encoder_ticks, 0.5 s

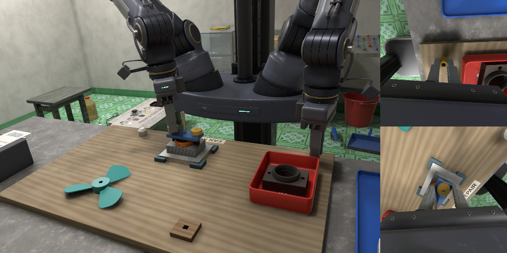R joints 0 45 33 97 -45 59 -68, 458 -33 99, 1 8 -100, -84 -54 -5, 36. L joints 13 27 0 115 -33 38 -84, 399 292 45, 0 0 -100, 99 -12 0, 15. Torso joints 541. Base. Camera 1042 336 386, -80 -44 -40, -44 89 -9
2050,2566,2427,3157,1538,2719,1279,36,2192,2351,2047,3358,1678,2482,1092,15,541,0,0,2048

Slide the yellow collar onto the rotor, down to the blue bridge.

2057,2572,2434,3155,1533,2722,1195,12,2192,2351,2047,3358,1678,2482,1092,0,541,0,0,2048
